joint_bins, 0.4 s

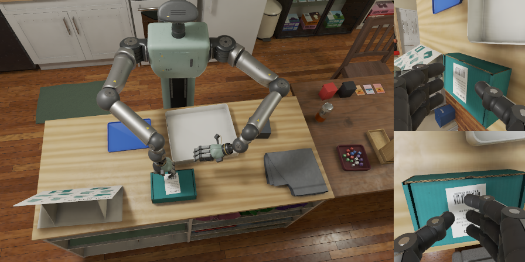R joints 100 19 -109 75 -71 17 54, 619 -89 144, 0 13 -99, -7 99 13, 14, tips 0 -15 144, 23 15 147, 0 16 147, -23 15 147. L joints 84 51 -96 95 -38 34 54, 561 83 181, -3 -82 -57, 2 57 -82, 40, tips 0 29 145, 23 -28 146, 0 -28 147, -23 -27 146. Torso joints 760. Base. Camera 1194 -36 1584, -49 7 -87, 7 100 4

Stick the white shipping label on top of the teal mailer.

159 158 105 170 127 136 134 106 128 124 128 128 130 128 128 129 128 128 130 128 128 128 128 128 128 128 128 81 128 128 128 128 128 128 128 128 128 128 128 128 128 128 128 128
